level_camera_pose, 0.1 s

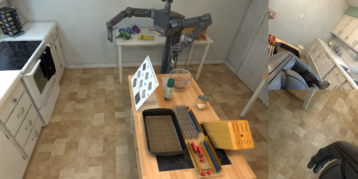R -265 912 2073, 3 85 52, -2 52 -85, 30, tips 13 18 105, 20 60 105, 5 61 105, -8 34 55, -18 33 50. L 332 620 1281, -97 20 -11, -12 -4 99, 0, tips 13 -33 103, 19 -42 105, 5 -43 105, -9 -36 47, -18 -36 43. Base. Camera 1894, 2 64 77, 100 -3 0
R434728768503585552498552415030t500500500i500500500m500500500r500500500l500500500 L583655570403520489488496599000t500500500i500500500m500500500r500500500l500500500 B500500500

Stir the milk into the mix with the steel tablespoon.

Rm500499501 L588652566403520487486496599000t504469482i494523485m498516489
